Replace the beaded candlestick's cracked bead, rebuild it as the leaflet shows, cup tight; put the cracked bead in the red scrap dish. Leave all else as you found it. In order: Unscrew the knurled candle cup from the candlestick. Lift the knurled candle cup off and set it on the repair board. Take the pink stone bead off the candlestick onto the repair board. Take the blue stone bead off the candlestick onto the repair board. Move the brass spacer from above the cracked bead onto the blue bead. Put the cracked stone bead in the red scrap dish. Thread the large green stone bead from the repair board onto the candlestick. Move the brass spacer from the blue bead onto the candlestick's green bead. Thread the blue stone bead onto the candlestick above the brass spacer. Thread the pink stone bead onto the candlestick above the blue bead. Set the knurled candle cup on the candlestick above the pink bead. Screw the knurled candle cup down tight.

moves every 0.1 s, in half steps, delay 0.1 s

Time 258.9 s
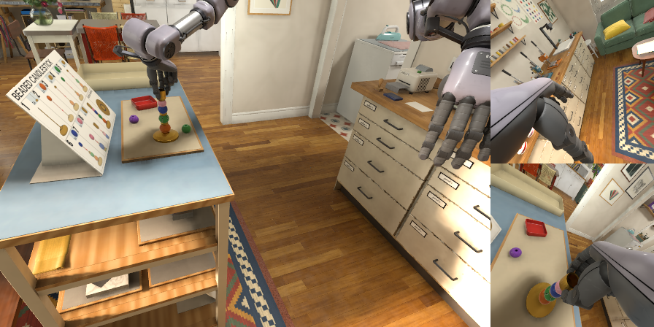C535 R439588469500600500517500599026t515526625i522567625m505566626r489540566l473537559e488513498 L586551345500600500550500586096t515512623i526395624m505394625r484394622l460398603e622518441

Rt501510498i500497499m500497498r500500498l500500498
Rt502517495i500495498m500495497r500500497
R500500500500486500500t501517495i500494498m500494497l500500497
R500502502500464500500t501517496i499492498m500493498r500500497
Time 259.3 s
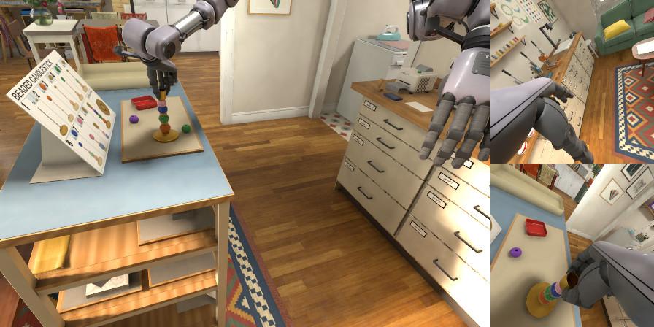C535 R439588469500600500513500599023t515528624i522567625m505564625r489540563l473537557e489514498 L586551345500600500550500586096t515512623i526395624m505394625r484394622l460398603e622518441

R500504502500436500500t501515496m500492498r500500497l500500498
R500502502500410500500l500500498
R502502502498396500500r500500497l500500498
R502502502498390502500l500501498
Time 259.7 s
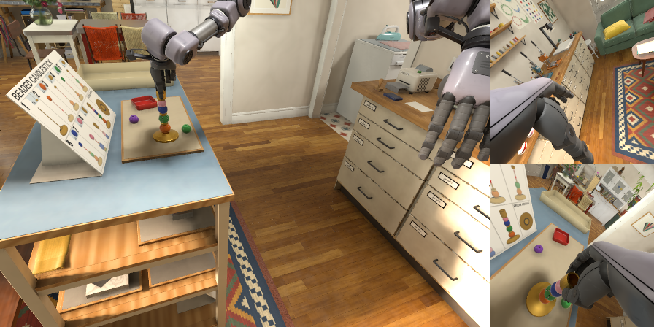C535 R439589469501600500454501589022t515528624i522566625m505564625r489540560l473537554e501523508 L586551345500600500550500586096t515512623i526395624m505394625r484394622l460398603e622517441

R502502502500386502500
R500504502500390502500t501516496m500493497r500501498l500501498
R500502502498388500500
R502502502498388500500
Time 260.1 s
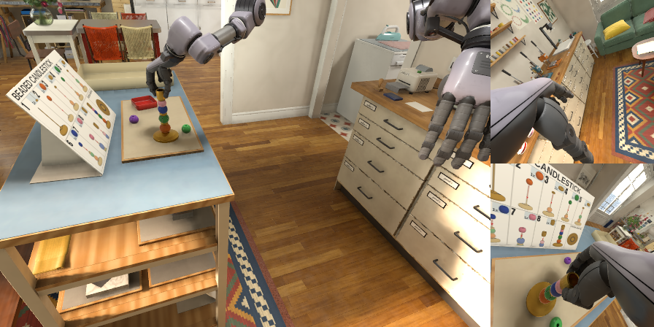C535 R439588469501600500403501525022t515528624i522566625m505564625r488541557l473539552e513531527 L586551345500600500550500586096t515512623i526395624m505394625r484394622l460398603e622517441

R502502502498388500500r500501499l500501499
R502502502498388500500
R500502502498390500500
R500502502498388500500t500515496r500501499l500501499
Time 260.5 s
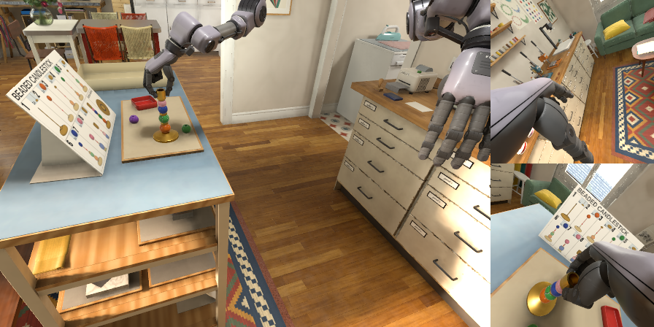C535 R439588470500600501416501446022t515528624i522566625m505564625r488542556l472539551e511533545 L586551345500600500550500586096t515512623i526395624m505394625r484394622l460398603e622517441

R500502502498388500500
R502502500498390498500
R500502502498388498500
R500502502500390498500
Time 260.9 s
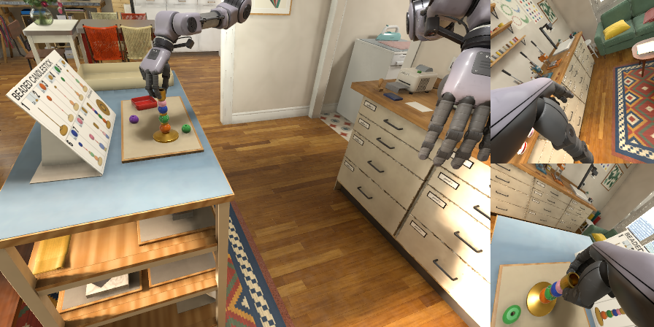C535 R439589470499600501474501403022t514528624i522566625m505565625r488543556l472540551e499531554 L586551345500600500550500586096t515512623i526395624m505394625r484394622l460398603e622517441

R500502500500390498500
R500502500499388496500
R500502502499388496500
R502502502500388498500
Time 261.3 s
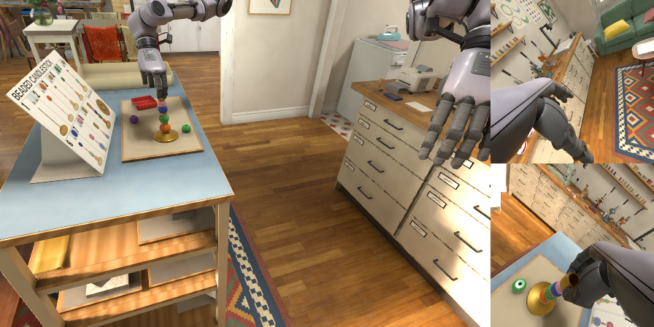C535 R439588469499600500562501421022t514528624i522566625m505564625r488543556l472540550e477524543 L586551345500600500550500586096t515512623i526395624m505394625r484394622l460398603e622518441

R502502500500388498500
R502502500502390498500
R502502500502388500500
R502502502502386500500
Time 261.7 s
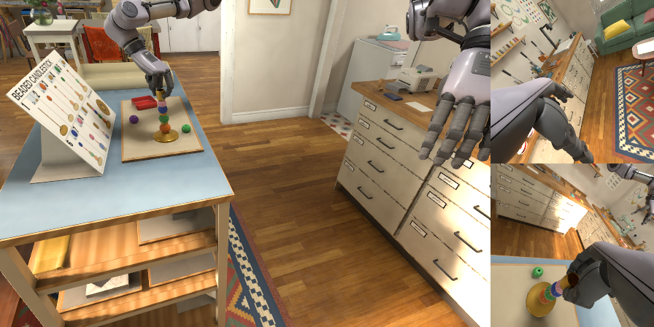C535 R439589469499600499600501493022t514528624i522566625m505564625r488543556l472540550e472515516 L586551345500600500550500586096t515512623i526395624m505394625r484394622l460398603e622518441

R502500502504400499500t503515496
R502500500504420499500
R502500502502448500500
R502500502502476500500
